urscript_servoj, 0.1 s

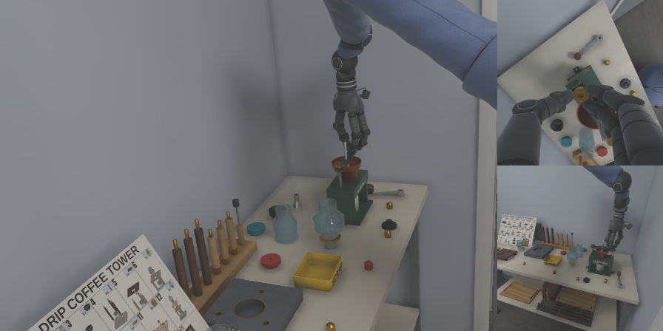R joints 129 34 106 92 48 31 15, 373 -970 988, -1 0 -100, -53 85 1, 17, tips 0 -22 176, 15 19 178, -15 15 178. Torso joints 685. Base. Camera 506 687 1620, 11 -92 -37, -99 -6 -13
servoj([2.2562, 0.5932, 1.8563, 1.6003, 0.8340, 0.5345, 0.2689])
rq_move(226)
set_thumb([0.000, -0.022, 0.176])
set_index([0.015, 0.019, 0.178])
set_middle([-0.015, 0.015, 0.178])
set_torso([0.685])
set_base([0.000, 0.000, 0.0000])

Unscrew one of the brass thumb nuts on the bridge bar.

servoj([2.1799, 0.5772, 1.8124, 1.5887, 0.9454, 0.4897, -0.1572])
rq_move(252)
set_thumb([0.000, -0.016, 0.174])
set_index([0.015, 0.012, 0.176])
set_middle([-0.015, 0.010, 0.176])
set_base([0.000, 0.000, 0.0001])
